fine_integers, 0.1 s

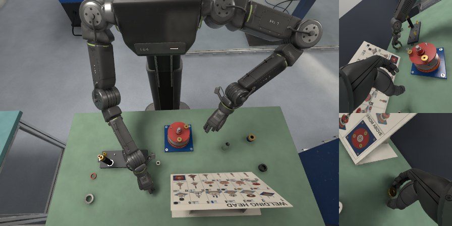R 569 -81 18, 0 0 -100, 94 35 0, 38, tips 13 14 104, 20 64 105, 5 65 105, -8 34 56, -18 33 50. L 343 217 203, 0 0 -100, -71 71 0, 37, tips 13 -15 104, 20 -64 106, 5 -64 105, -9 -34 55, -18 -33 50. Base. Camera 651 36 936, -46 -1 -89, 2 100 -2
56865,-8150,1819,-17861,-25793,21,3834,1281,1381,10442,1978,6431,10547,482,6518,10513,-839,3361,5569,-1792,3278,4983,34292,21718,20258,12032,-29013,-15,3695,1251,-1462,10450,2001,-6410,10552,539,-6423,10549,-851,-3418,5518,-1809,-3288,4995,0,0,0

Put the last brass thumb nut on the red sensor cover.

56898,-8127,1566,-17874,-25809,14,3810,1289,1373,10442,1946,6492,10544,484,6548,10514,-846,3440,5522,-1741,3287,4909,34283,21711,20261,12031,-29014,-12,3690,1239,-1473,10450,2001,-6453,10484,538,-6429,10546,-852,-3419,5533,-1795,-3291,4980,8,-19,0
